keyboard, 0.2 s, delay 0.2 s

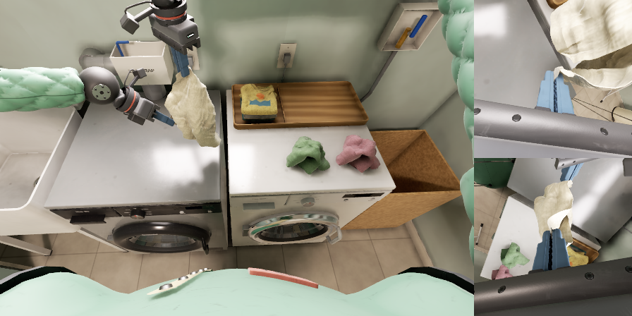R -133 345 490, 0 100 0, -72 0 69, 2. L -208 521 480, 60 78 17, 68 -37 -63, 2. Base. Head 0 56. Camera 722, 0 83 55, 100 0 0

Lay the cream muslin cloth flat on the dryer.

R> f3 e5 x2 L> a19 r10 w2 i1 e4 j4 x2
